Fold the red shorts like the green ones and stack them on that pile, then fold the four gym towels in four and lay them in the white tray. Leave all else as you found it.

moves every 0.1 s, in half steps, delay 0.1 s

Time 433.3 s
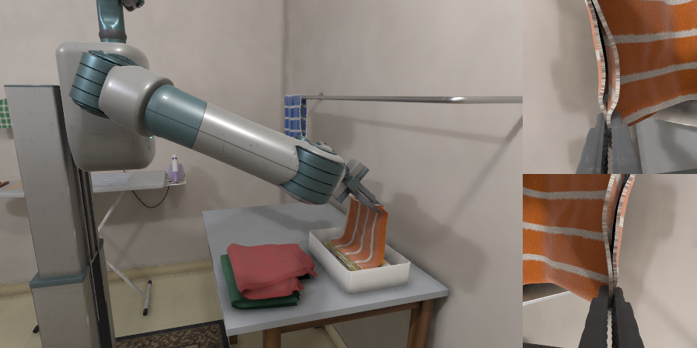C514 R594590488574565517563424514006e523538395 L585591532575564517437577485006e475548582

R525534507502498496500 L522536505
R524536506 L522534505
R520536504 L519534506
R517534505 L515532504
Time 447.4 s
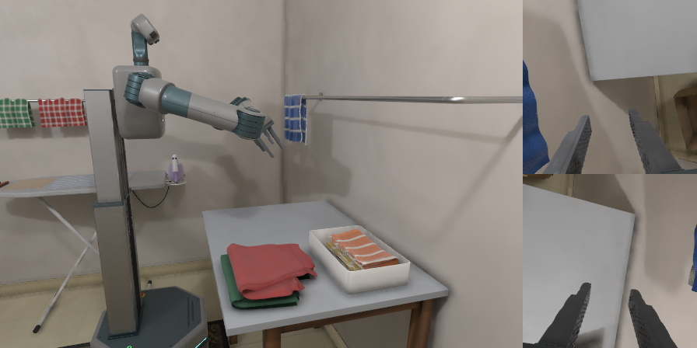C514 R521568627557581514579441519051e489526535 L510568672557581514421559482051e439539737

R484380513498498506500e522410529 L483380519500498504500e522336540
R487376516498500506500e520384528 L485376520499498508500e515326537
R492372518497500507500 L490372524498500510500
R498370519498500510500 L493370527497500512500
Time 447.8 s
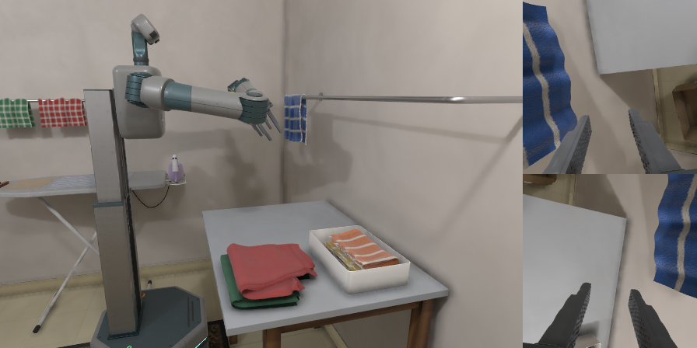C514 R519547630555583513580444519051e493512539 L508548675555582514420557481051e443515743

R501368522497500512500e501346524 L498368530495500511500
R507368525497500512500e493338521 L504368532495500511500e478348517
R512370523498500510500e489356526 L509372530498500510500e474346510
R513376521498500510500e483382530 L513372530498500510500e478362501
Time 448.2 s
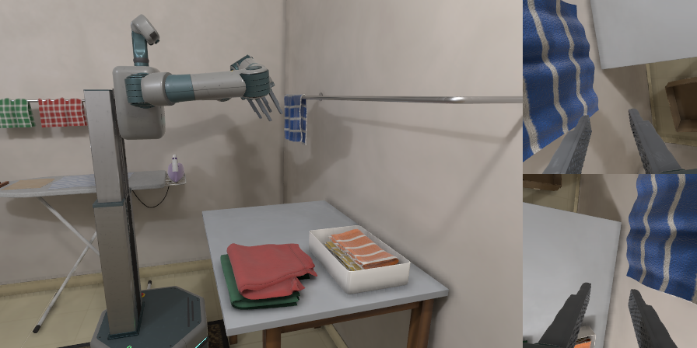C514 R519528633550586512583448520051e494488544 L507528680550585512417552480051e442495746

R518384519498500510500e480394531 L518384523498500510500e486392487
R528390516498500510500e481408535 L528390521497500512500e495408476
R541396520497500512500e482426547 L541396520497500512500e505418463
R554404521496500514500 L551404522496500515500e512426453
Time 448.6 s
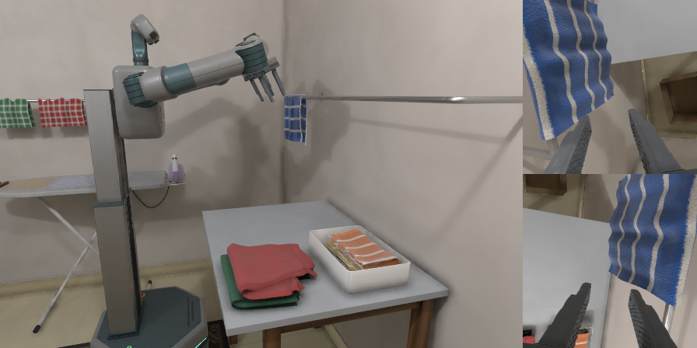C514 R522507637545589510586454521051e491469549 L510507685545589511414546480051e438473745

R563426525497500516500 L562424527496500515500e517432446
R568450525497500516500 L566448528496500515500e522448444
R569478523496500514500 L569476527496500514500
R569498521496500514500 L569498523496500514500
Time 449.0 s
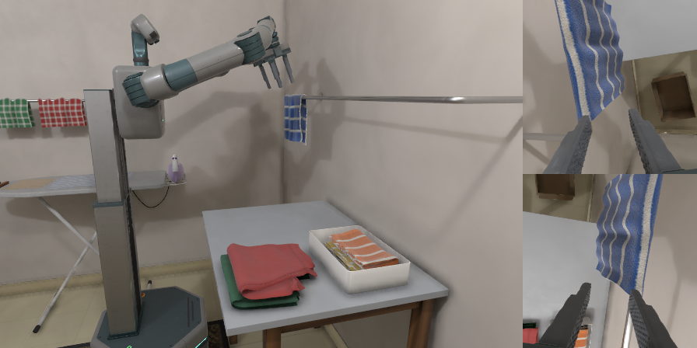C514 R533490641535593509591464522051e489461559 L521490689535593508409536478051e441461738

R566516518497500512500 L566514518497500512500
R562524513497500512500 L559524514497500512500
R541522507 L540520508
R519514502
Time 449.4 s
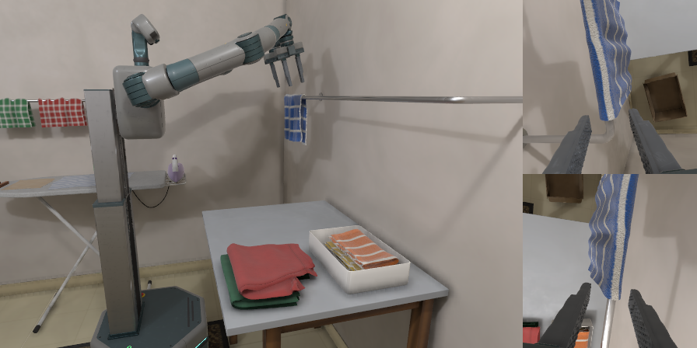C514 R545491645526596507594473523051e488461572 L533491693527596506406527478051e447461728

hold
hold
hold
hold
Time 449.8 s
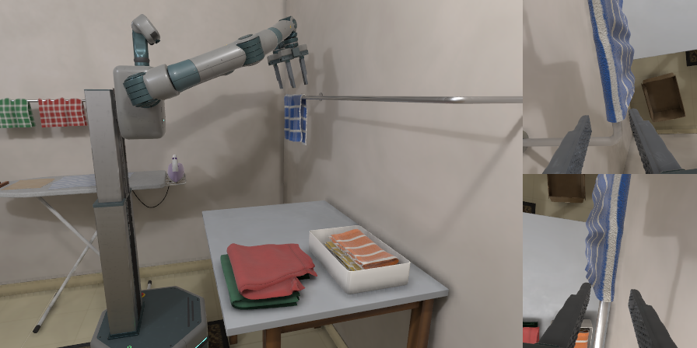C514 R548492645525597506594474523051e488461574 L536492694525597506406526478051e448461726

R501510498499500502500 L497510497502498494500
R503518499498500504500 L492516492505498489500
R502526496498500506500 L489522491506498481500
R501530498498500506500 L488524493507500475500
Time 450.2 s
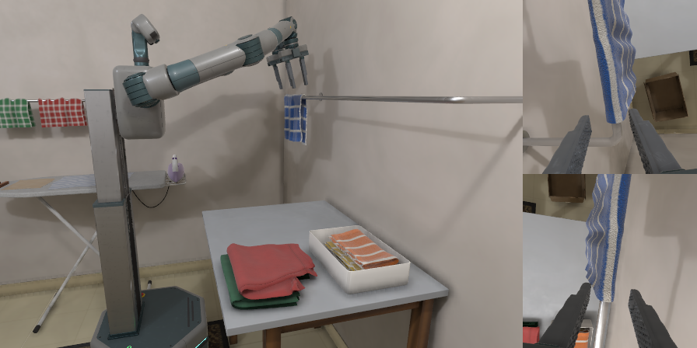C514 R548493645524597506594475523051e488462575 L536493693528596507407529477051e448462728

R501534498498500506500 L490530493507500473500
R501538498498500506497 L496532494508500471497
R503542497499500506500 L502536494507500475497e484522532
R505542498499500506500 L507540494505500478500
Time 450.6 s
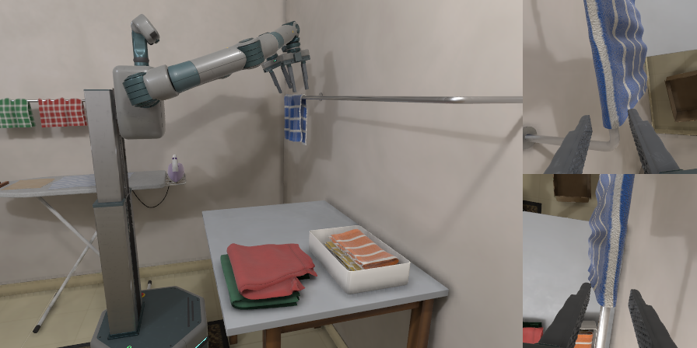C514 R549498645521598505595478523051e489465577 L534497693540591511412542478049e444466736

R505540498 L512540497503500484500
R503536499 L517540501503500488500
R501532498499500502500 L520536504501500492500
R501526498 L520530504502500494497
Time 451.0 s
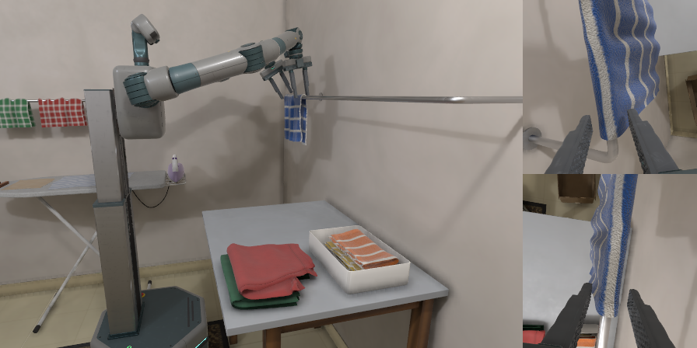C514 R550505645518598504596482523048e490469578 L537504692552584513418554480048e442470740

R499518497499500502497 L513518501502500496497
R497510497500500500497
L499504497
hold
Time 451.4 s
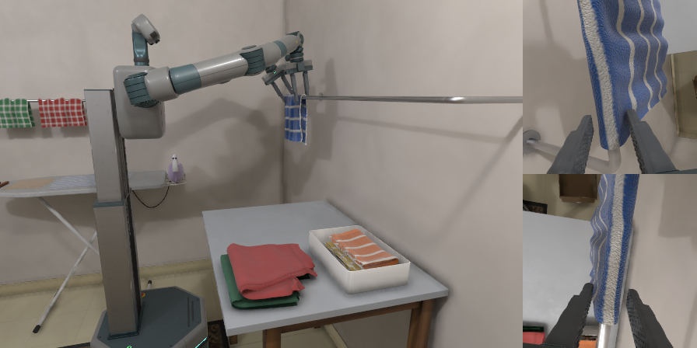C514 R551509646517598504596483523045e490471578 L540508693554583514420556480045e443473741

hold
hold
hold
hold
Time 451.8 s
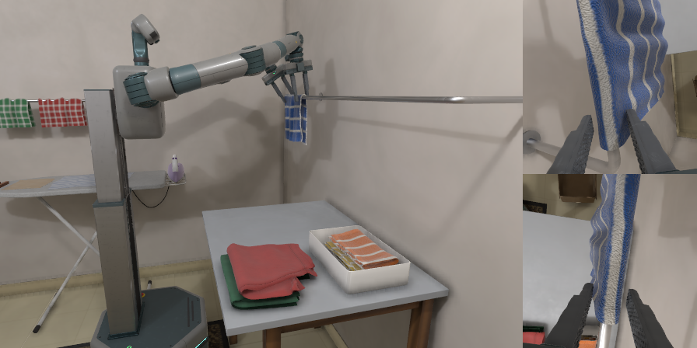C514 R551509645517598504596482523045e490471577 L540508693554583514420556480045e443473741

hold
hold
hold
R495500496 L494500498
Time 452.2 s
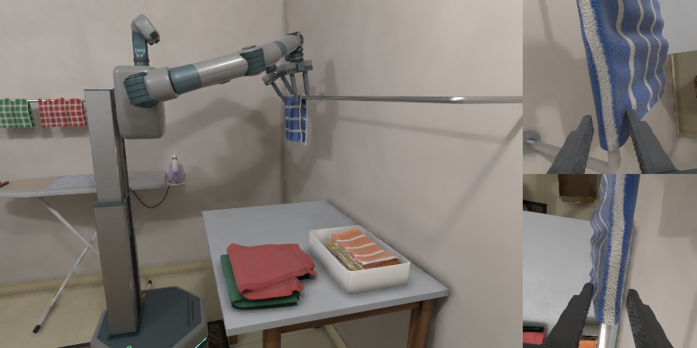C514 R551509645517598504596482523045e490471578 L540508693554583514420556480045e443473741

hold
hold
hold
R496500498500500500497 L496500498500500500497
